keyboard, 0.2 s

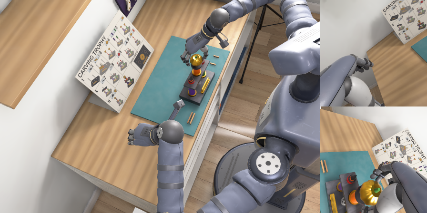R 14 1067 765, 0 100 1, -96 1 -28, 63, tips 14 7 125, 24 85 125, 6 85 125, -10 41 62, -22 40 57. L -161 952 361, 0 100 0, 91 0 -41, 96, tips 15 12 123, 21 -106 124, 4 -106 125, -13 -107 122, -28 -104 102. Base. Camera 2114, -12 88 45, 99 13 0

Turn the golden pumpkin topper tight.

R> x1 ring 0 0 3 little 0 0 1
